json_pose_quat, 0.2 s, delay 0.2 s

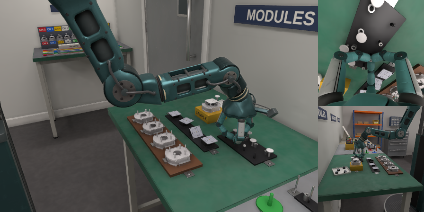R 502 -158 19, 0 0 -100, -98 18 0, 4, tips 0 -10 136, 8 5 136, -9 5 136. Base. Camera -45 -535 429, 52 75 -42, 82 -58 -2
{"arm": {"position": [0.502, -0.158, 0.019], "rotation": [0.001, -0.642, 0.767, -0.001], "gripper": 0.004, "thumb": [0.000, -0.010, 0.136], "index": [0.008, 0.005, 0.136], "middle": [-0.009, 0.005, 0.136]}, "base": [0.000, 0.000, 0.000]}

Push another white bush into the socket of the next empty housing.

{"arm": {"position": [0.458, -0.121, 0.055], "rotation": [0.001, -0.742, 0.670, -0.002], "gripper": 0.000, "thumb": [0.000, -0.008, 0.135], "index": [0.006, 0.003, 0.134], "middle": [-0.006, 0.003, 0.134]}}
